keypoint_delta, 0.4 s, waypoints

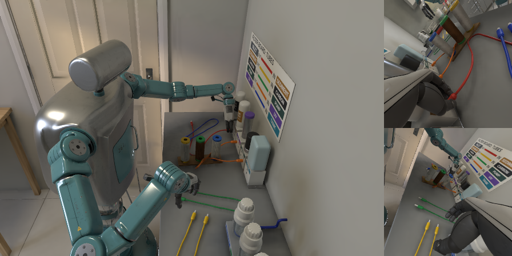R 5 743 626, 0 100 -1, 55 0 83, 58, tips 15 10 124, 21 83 125, 4 83 125. L 234 880 1233, 15 99 1, -3 0 100, 8, tips 16 -37 124, 21 -60 125, 5 -60 125. Base. Camera 928, 2 58 81, 100 -3 0

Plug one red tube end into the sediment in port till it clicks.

R501500500497500497502501504t500500500i500500500m500500500 L504499501504500492504500508t502464480i499525488m500515493 B500500500
